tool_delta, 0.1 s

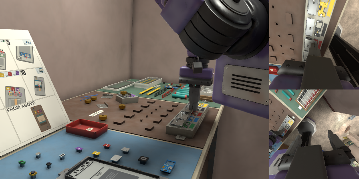R 437 -56 926, 0 100 0, 86 0 51, 94. L 192 204 728, 0 100 0, 91 0 -41, 0. Base. Camera 252, 1 21 98, 100 -3 0

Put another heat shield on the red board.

R500500500 L499500505500500500501 B500500500
